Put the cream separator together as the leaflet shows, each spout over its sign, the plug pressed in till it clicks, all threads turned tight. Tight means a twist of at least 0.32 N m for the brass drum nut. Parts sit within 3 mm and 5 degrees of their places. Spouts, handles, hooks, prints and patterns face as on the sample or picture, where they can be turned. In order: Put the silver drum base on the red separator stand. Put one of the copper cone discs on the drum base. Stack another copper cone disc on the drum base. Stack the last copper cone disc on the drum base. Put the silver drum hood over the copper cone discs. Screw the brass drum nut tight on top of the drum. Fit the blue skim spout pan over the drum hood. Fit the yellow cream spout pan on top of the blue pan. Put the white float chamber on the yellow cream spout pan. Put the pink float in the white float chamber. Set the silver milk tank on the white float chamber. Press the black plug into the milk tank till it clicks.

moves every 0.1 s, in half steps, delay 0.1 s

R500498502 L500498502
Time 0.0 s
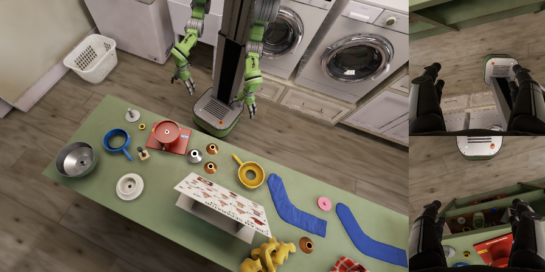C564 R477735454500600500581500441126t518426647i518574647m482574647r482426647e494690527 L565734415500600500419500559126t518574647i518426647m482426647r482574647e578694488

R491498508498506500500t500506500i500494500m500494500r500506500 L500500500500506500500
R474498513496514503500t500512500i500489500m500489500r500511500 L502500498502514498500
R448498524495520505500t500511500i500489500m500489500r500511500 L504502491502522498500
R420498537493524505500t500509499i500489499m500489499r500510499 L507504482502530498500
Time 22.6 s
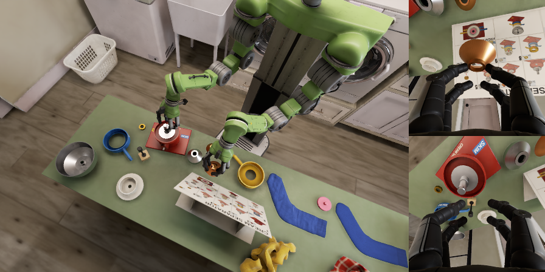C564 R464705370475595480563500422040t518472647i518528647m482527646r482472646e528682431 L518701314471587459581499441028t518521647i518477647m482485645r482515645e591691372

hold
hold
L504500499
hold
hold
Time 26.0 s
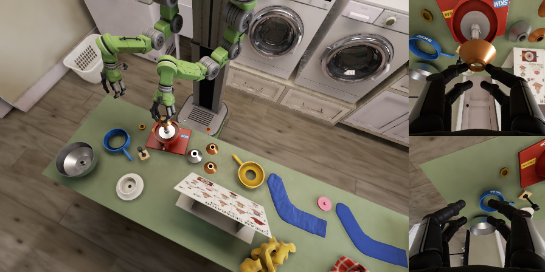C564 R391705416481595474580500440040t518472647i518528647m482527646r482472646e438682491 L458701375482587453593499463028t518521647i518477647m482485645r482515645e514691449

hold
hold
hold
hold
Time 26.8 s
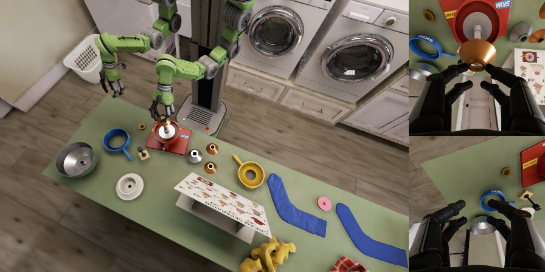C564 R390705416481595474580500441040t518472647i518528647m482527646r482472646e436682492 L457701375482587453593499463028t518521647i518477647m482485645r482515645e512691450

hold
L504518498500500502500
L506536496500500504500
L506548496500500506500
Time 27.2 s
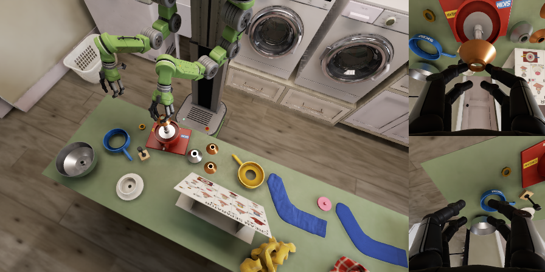C564 R390705416481595474580500441040t518472647i518528647m482527646r482472646e436682492 L457702375482586453593500463028t518521647i518477647m482485645r482515645e513692450

L504552496500500508500
L502560498
L502564500
L502564502
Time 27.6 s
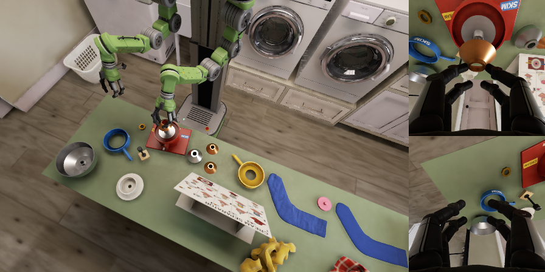C564 R390705416481595474580500441040t518472647i518528647m482527646r482472646e436682492 L457714374478586454593504463028t518521647i518477647m482485645r482515645e516698453

L502560502
L502544502
L502528502
L502518502
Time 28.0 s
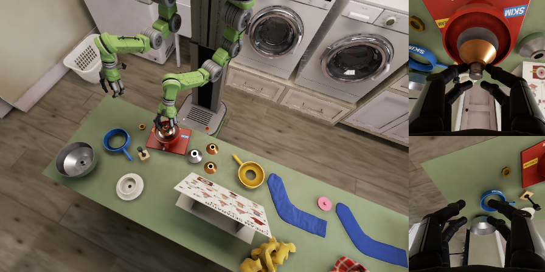C564 R390705416481595474580500441040t518472647i518528647m482527646r482472646e436682492 L457726374478586453593504463028t518521647i518477647m482485645r482515645e519703456

L502516502
hold
hold
hold
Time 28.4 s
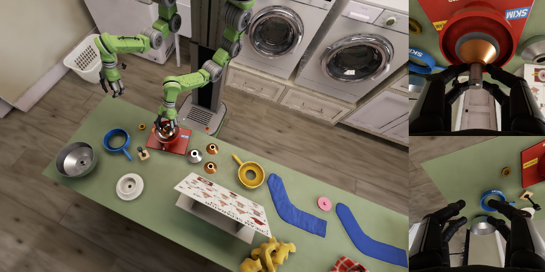C564 R390705416481595474580500441040t518472647i518528647m482527646r482472646e436682492 L457729374478586453593504463028t518521647i518477647m482485645r482515645e520704456

L502500502t500497499i500504499
Lt500501500i500501500
Li500499500m500499500r500501500
Lt500502500i500498500m500498500r500502500
Lt500502500i500497500m500497500r500503500
Lt500503500i500497500m500496500r500504500
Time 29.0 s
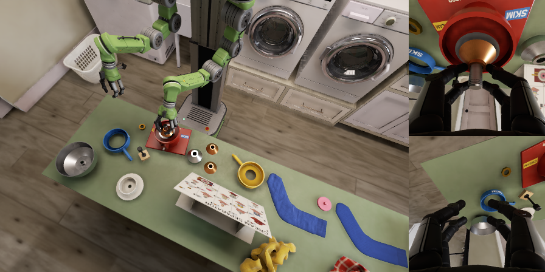C564 R390705416481595474580500441040t518472647i518528647m482527646r482472646e436682492 L457729374478586453593504463032t518523647i518475647m482484645r482516645e520704456

Lt500508500i500492500m500489501r500511501
Li500494499m500488501r500512501
Li500497499m500490501r500510501
Lt500501500m500494501r500506501
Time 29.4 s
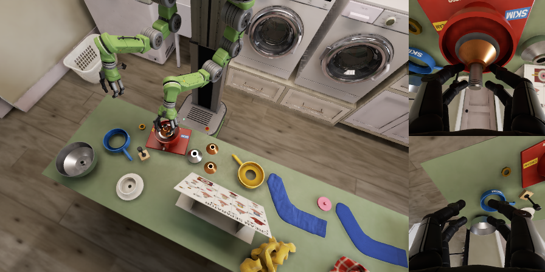C564 R390705416481595474580500441040t518472647i518528647m482527646r482472646e436682492 L457729374478586453593504463046t518531647i518469647m482474646r482526646e520704456

hold
hold
L504488504
L506470508
L508450514
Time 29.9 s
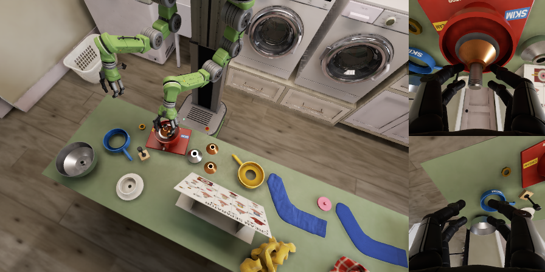C564 R390705416481595474580500441040t518472647i518528647m482527646r482472646e436682492 L457729374478586453593504463046t518531647i518469646m482470646r482530647e520704456

L509436518
L507434518
L508448514
L506468508
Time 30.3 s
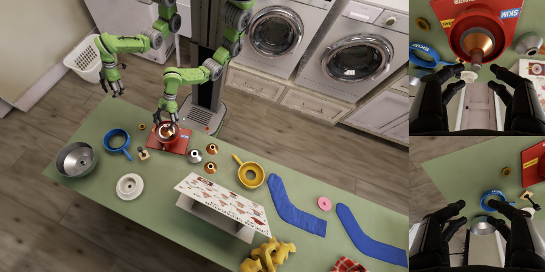C564 R390705416481595474580500441040t518472647i518528647m482527646r482472646e436682492 L459717377478586453593504463046t518531647i518469646m482470646r482530647e519700456

hold
hold
hold
L502498502
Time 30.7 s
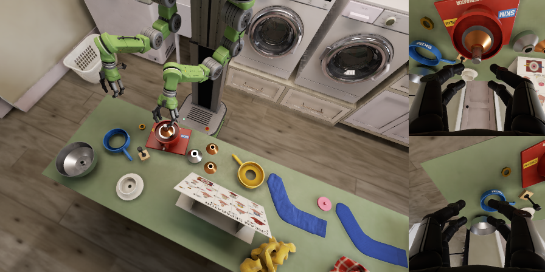C564 R390705416481595474580500441040t518472647i518528647m482527646r482472646e436682492 L459713378478586453593504463046t518531647i518469646m482470646r482530647e518699456

L512494504502496500500t500501499i500498500m500498500r500502500
L528488505504490498500
L554488502506484496500
L582492498508480496500t500501500
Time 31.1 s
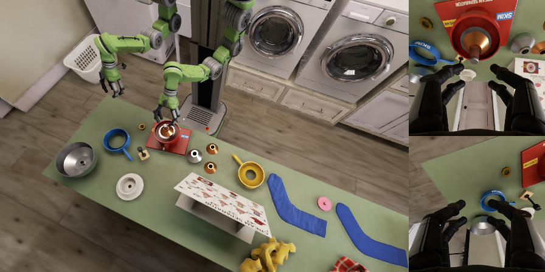C564 R390705416481595474580500441040t518472647i518528647m482527646r482472646e436682492 L462712379480587454594504466047t518532646i518468646m482469646r482531647e519698456

L598508493508480496500
L602524487508482496500
Re498498498 L599540481508484496500e534520503
Re500496498 L595548479508484496500e532524501
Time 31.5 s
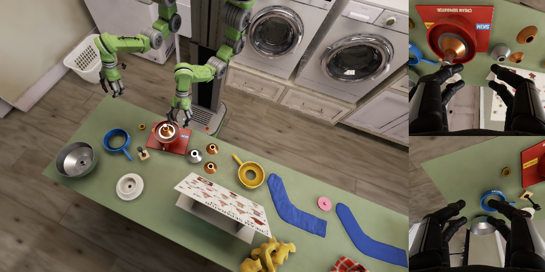C564 R390705416481595474581500441040t518472647i518528647m482527646r482472646e436682492 L480714377488589457598503479049t518533646i518468646m482468646r482532647e526699457

L593552477508482496500
L591552477506480498500
L591554477506480498500
L591554477506478498500
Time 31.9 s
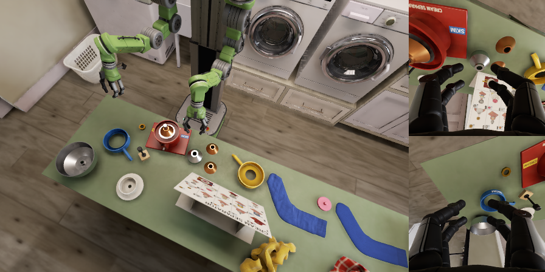C564 R390705416481595474581500441040t518472647i518528647m482527646r482472646e436682492 L500725372495592461600502492049t518533646i518468646m482468646r482532647e533703458

L585556476504478496500
L579560476504476498500
L563558478504480498500
L539552481502486498500
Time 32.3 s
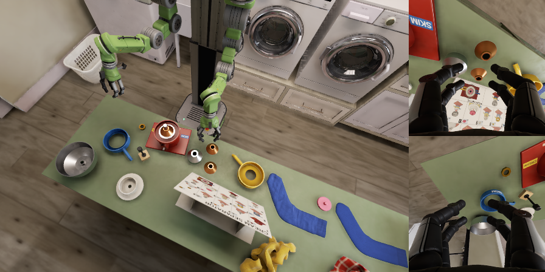C564 R390705416481595474581500441040t518472647i518528647m482527646r482472646e436682492 L518737367502594465600501508049t518533646i518468646m482468646r482532647e537706458

L516536486500492498500
L504516496
hold
hold
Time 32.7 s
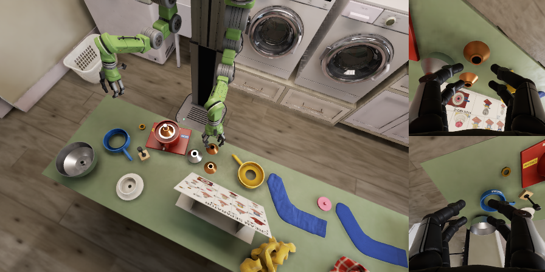C564 R390705416481595474580500441040t518472647i518528647m482527646r482472646e436682492 L524745363505594467599500515049t518533646i518468646m482468646r482532647e538708457

hold
hold
L500518492
L502538486500498500500
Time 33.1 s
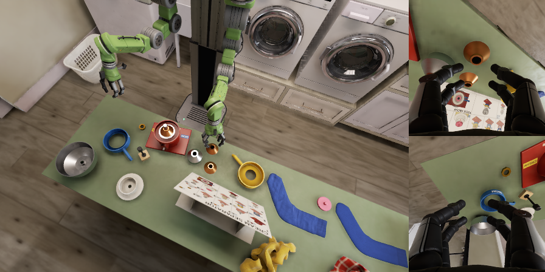C564 R390705416481595474580500441040t518472647i518528647m482527646r482472646e436682492 L523745364505594466599500515049t518533646i518468646m482468646r482532647e538708457

L502546484
L502540486
L502532490
L502522494
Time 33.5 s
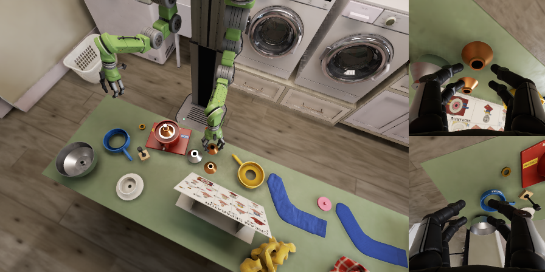C564 R390705416481595474580500441040t518472647i518528647m482527646r482472646e436682492 L524754360506594467599500516049t518533646i518468646m482468646r482532647e538709455

L502510498
hold
L500498502
hold
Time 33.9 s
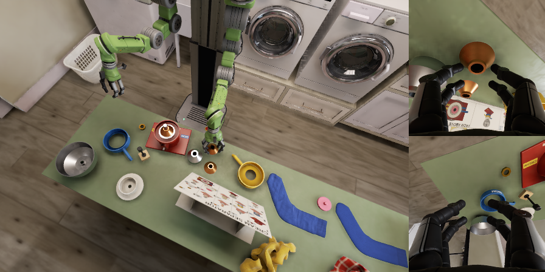C564 R390705416481595474580500441040t518472647i518528647m482527646r482472646e436682492 L524757359506594466599500516049t518533646i518468646m482468646r482532647e538710455

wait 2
Lt500495500i500505500m500505500r500494500
Lt500489500i500510500m500511500r500489500
Lt500488500i500511500m500512500r500488500
Lt500490500i500511500m500511500r500490500
Lt500498499i500504499m500504499r500496499
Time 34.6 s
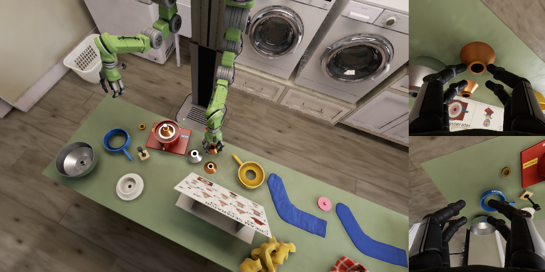C564 R390705416481595474580500441040t518472647i518528647m482527646r482472646e436682492 L524757359506594466599500516032t518523646i518475646m482476646r482524647e538710455

Lt500496498i500508498m500505498r500494498
L500486502500502500500i500508497
L498462502500504500500t500492498i500510497m500506498r500494498
L484436506498510500500t500492498r500495499
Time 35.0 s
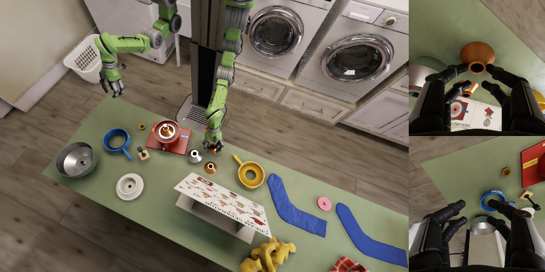C564 R390705416481595474580500441040t518472647i518528647m482527646r482472646e436682492 L524756359505594467599500515030t518523646i518477646m482483645r482516645e538710455

L462418513500520500500t500491498i500511498m500505499r500495499
L439414518500526500500t500491498i500513497m500504499r500495499
L425418520500526500500t500490497i500515495m500505498r500495498
L419424524500526500500
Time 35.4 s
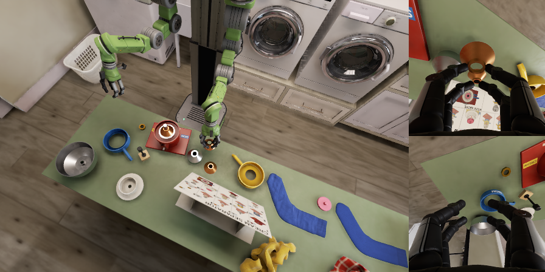C564 R390705416481595474580500441040t518472647i518528647m482527646r482472646e436682492 L516741361501594465600500503028t518521646i518477647m482488644r482511644e536706454

L417428524502524500500
L417428524502524502500
L417428524500524502500
L415430524500522500500
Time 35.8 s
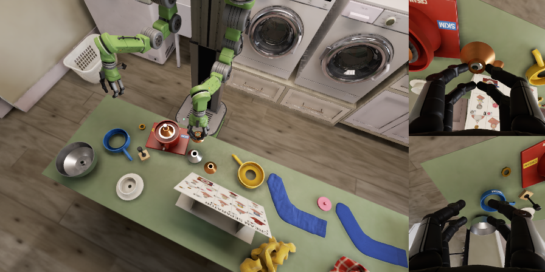C564 R390705416481595474580500441040t518472647i518528647m482527646r482472646e436682492 L499725365495594466599500485028t518521647i518477647m482492642r482507642e530700451

L413434523500520500500
L409440523500522502500
L405450523500522502500
L401464523502524500500
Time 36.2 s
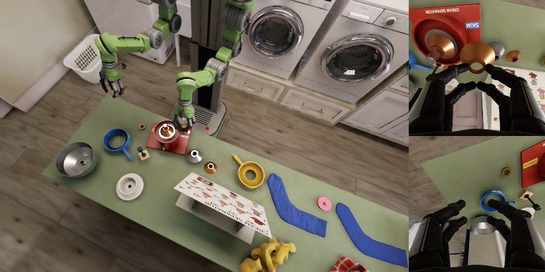C564 R390705416481595474580500441040t518472647i518528647m482527646r482472646e436682492 L480712370490594467595500470028t518521647i518477647m482492642r482507642e522692448

L397476521500526500500
L415496518500526502500
L446518512500520502500
L476524507500512502500
